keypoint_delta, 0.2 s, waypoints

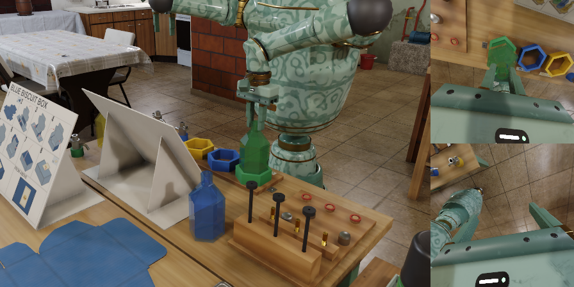R -215 244 1683, 0 100 0, -63 0 78, 110. L 117 402 1014, 0 100 0, -72 0 69, 28. Base. Camera 590, 0 42 91, 100 -1 0

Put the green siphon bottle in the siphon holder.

R500500500 L500503500520501481480501519 B500500500
